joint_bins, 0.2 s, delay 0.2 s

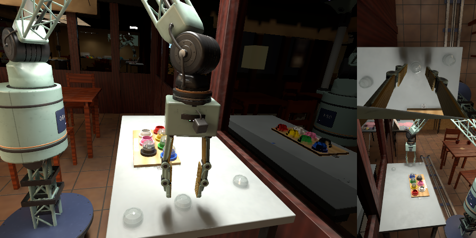R joints 48 54 87 0 39 50, 621 -654 51, 0 0 -100, -99 15 0, 68. Torso joints 220. Base. Camera 482 -1079 385, 24 92 -31, 97 -23 7

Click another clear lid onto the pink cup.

128 131 129 127 123 129 98 128 128 128 128
